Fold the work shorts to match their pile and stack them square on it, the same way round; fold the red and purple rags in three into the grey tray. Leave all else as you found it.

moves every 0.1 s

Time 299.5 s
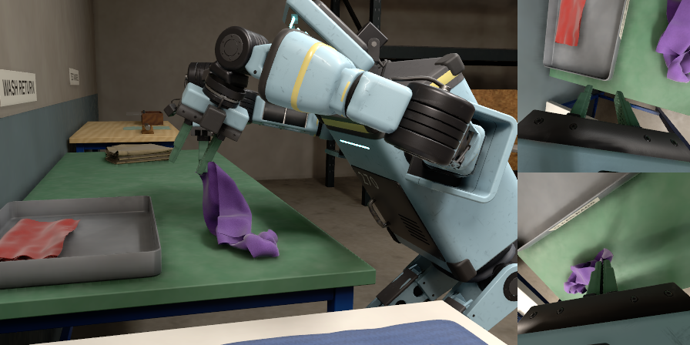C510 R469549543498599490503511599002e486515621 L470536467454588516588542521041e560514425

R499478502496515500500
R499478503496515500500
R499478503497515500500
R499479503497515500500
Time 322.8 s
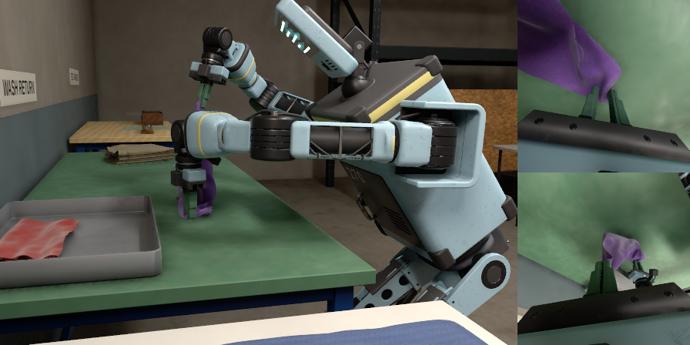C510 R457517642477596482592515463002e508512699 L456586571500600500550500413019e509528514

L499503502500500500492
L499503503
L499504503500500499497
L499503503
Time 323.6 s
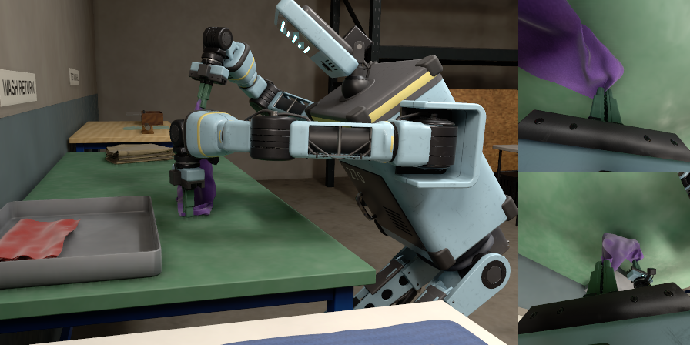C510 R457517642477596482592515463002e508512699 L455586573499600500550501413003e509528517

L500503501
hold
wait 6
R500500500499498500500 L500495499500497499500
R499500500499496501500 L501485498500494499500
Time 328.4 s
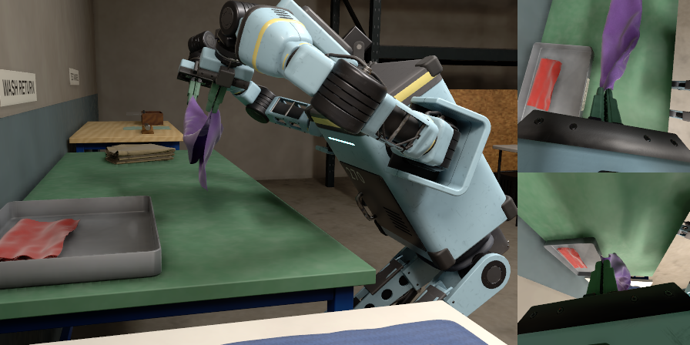C510 R450514633489583446594527522002e504517697 L473515534466583544594527522003e537505460

R469507495499500504500 L470507489499500505500
R469511494499500505500 L470509489499499505500
R473514495499501505500 L473512490499499505500e495506502
R478514497499501505500 L479514493498500505500e498504500
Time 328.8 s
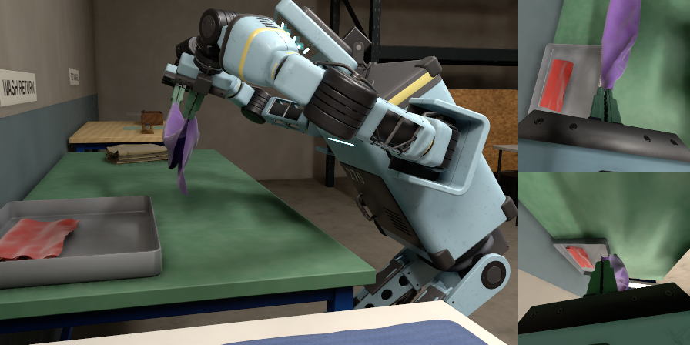C510 R437518631484582445592533522002e500518693 L460519530461582542592533521003e535508461

R487517499 L487516495499499504500
R497520500500500502500 L496519498500498502500
R506524502500500500500 L505524501500498500500
R512528503500500499500 L512529503500498498500
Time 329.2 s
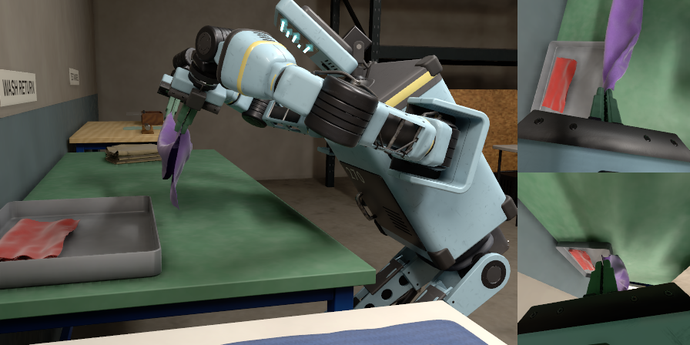C510 R435527631481581444591536521002e502522695 L458528529457581541590536523003e535512459

R516528504500500497500 L516528504501497497500
R518525504501500497500 L518525503501496497500
R520523505502500497500 L520522504500496496500
R522521506502500496500 L522521505500496496500
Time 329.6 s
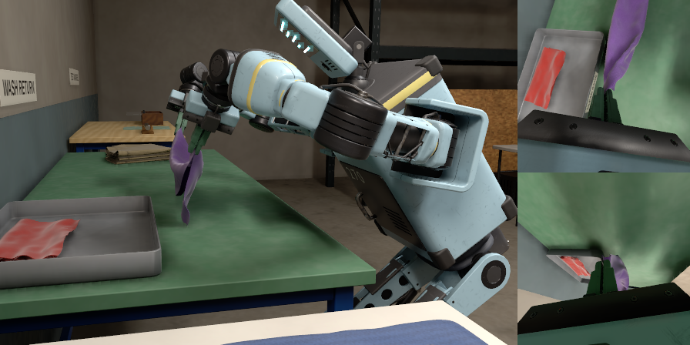C510 R442538632484582446592532521002e508527702 L466539531459582539591532528003e538516455

R524520506502500496500 L524520506500496496500
R526519506502500496500 L525519506500496496500
R527519506502500496500 L527518507501496496500
R527518507501500496500 L527518506501496496500e509501493
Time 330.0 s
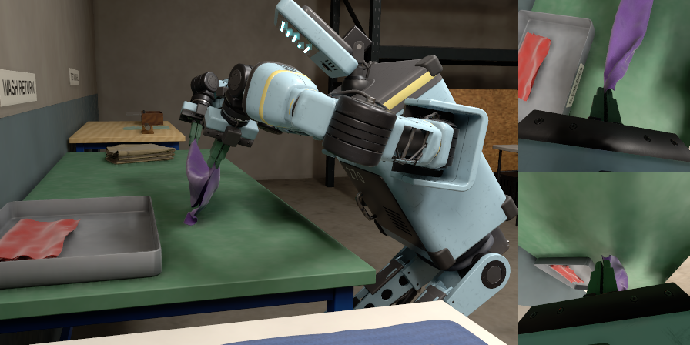C510 R453547635488585448594526522002e515530708 L477547533461584537590527533003e542518452

R526518507501500496500 L526518506500496496500
R526519506502500497500 L525517506500496495500
R525519505502500497500 L524518506500497496500
R524520506502500497500 L524518505500497496500
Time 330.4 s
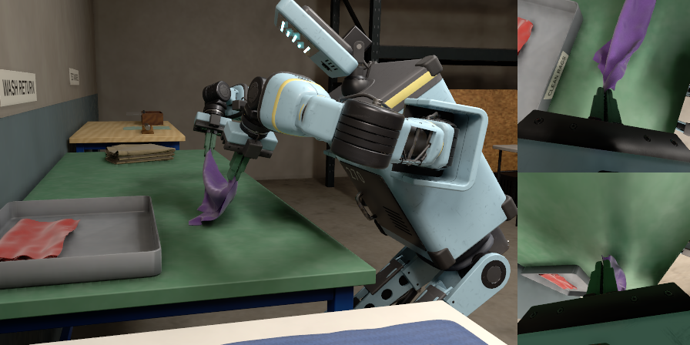C510 R463554637492586450595522522002e524530713 L486554536464586536590522538003e544519450

R524520506502500497500 L524519505501497496500
R525521506502500497500 L524519506501496497500
R525522506502500497500 L525520506500496497500
R525522507502500497500 L525520506500497497500
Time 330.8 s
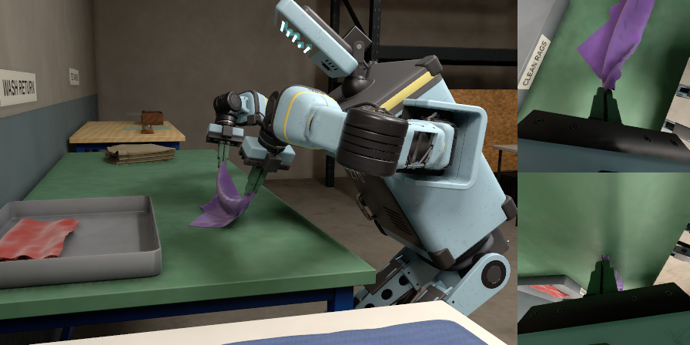C510 R475564640496588453596517522002e532530717 L498563538467588534588517543003e546522448

R524521506502500497500 L523519506500497496500e501502498
R523520505 L522517505500497496500
R520517505502499498500 L520515505500497497500
R518515505502500497500 L518514504500496497500
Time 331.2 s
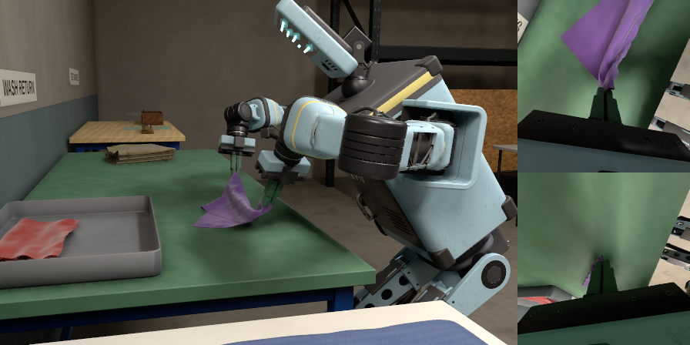C510 R484573642499589455597513523002e541529720 L508571541469589533587512547003e546524448

R514513504502500497500 L514512503500496497500
R510510503502500497500 L510509503500497497500
R506505501 L506505502
hold
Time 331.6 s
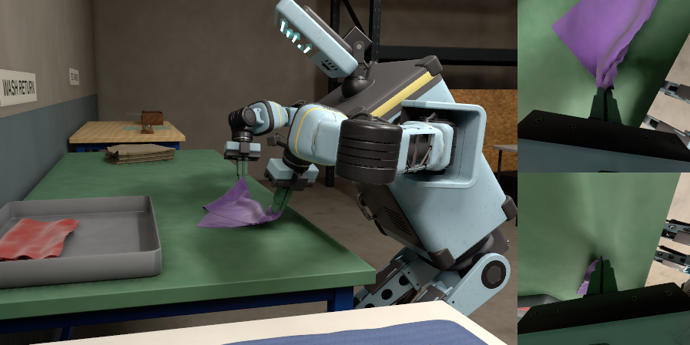C510 R489577643502590457597509523002e543528721 L512574542471590532585509551003e545526449

hold
hold
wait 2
R500500500500500500510
R500500502500500500508
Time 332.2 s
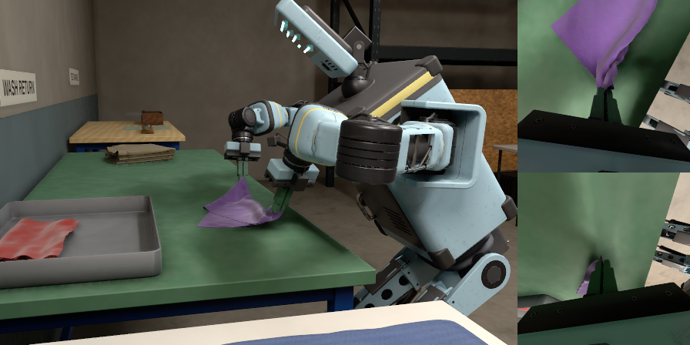C510 R489577643502590457597509523005e543528721 L513575542471590532586509551003e545526449

R500500503500500500513
R500500504
R500499504500500500511
R500499503
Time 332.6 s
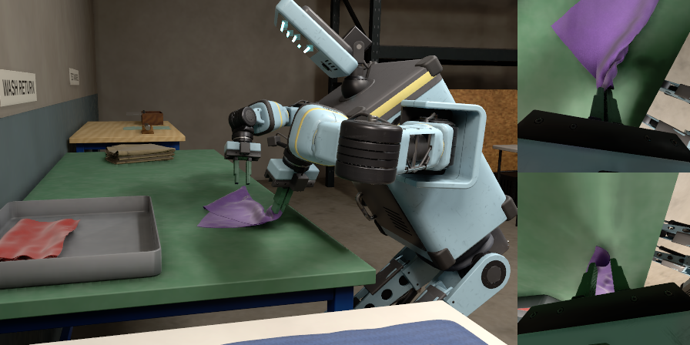C510 R489577645502590457597509523027e544528721 L513575542471590532586509551003e545526449

R500498501
R499491500501498500500
R498483499503496501500
R496474497504495501500
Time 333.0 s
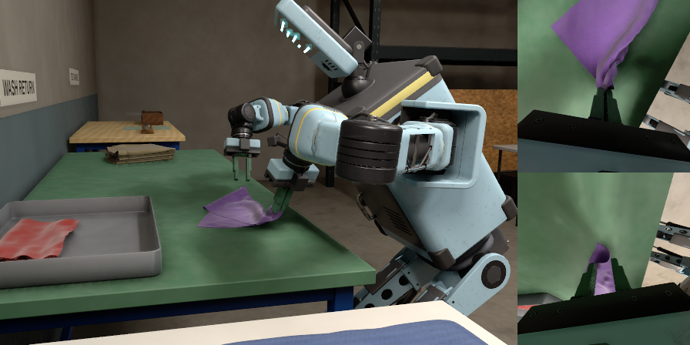C510 R489573645503591459596509526027e543528721 L513575542471590532585509551003e545526449

R495470495504495501503
R494474493505494501500
R493483491505492502500
R493491485504490502500e471502489
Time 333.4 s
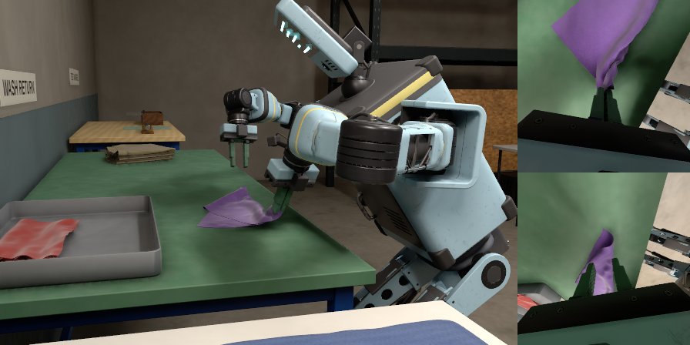C510 R486562642504594466593509535030e533529718 L513575542471590532585509551003e545526449

R492495479504488502500e467500486
R491497471504487502500e460502478
R490498465504487502500e456504473
R490499458504487502500e453502466
